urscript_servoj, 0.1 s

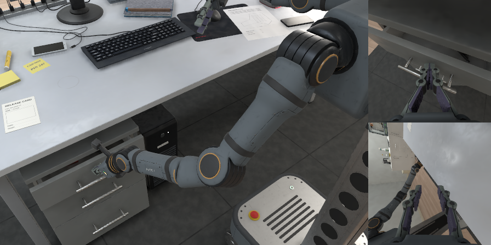R joints 71 -10 22 53 -102 -10, 608 66 396, -31 77 -56, 30 -48 -83, 40. L joints -4 41 63 33 -21 16, 497 593 61, 65 30 -70, 42 -91 0, 0. Torso joints 568. Camera -239 753 974, 58 -42 -70, -59 -81 0
servoj([1.2473, -0.1739, 0.3801, 0.9254, -1.7882, -0.1718]) # right
rq_move(159) # right
servoj([-0.0737, 0.7104, 1.1014, 0.5700, -0.3592, 0.2823]) # left
rq_move(255) # left
set_torso([0.568])

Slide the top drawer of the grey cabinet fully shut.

servoj([1.2471, -0.1737, 0.3801, 0.9263, -1.7892, -0.1720]) # right
servoj([0.0323, 0.6758, 1.0074, 0.6535, -0.3687, 0.1159]) # left
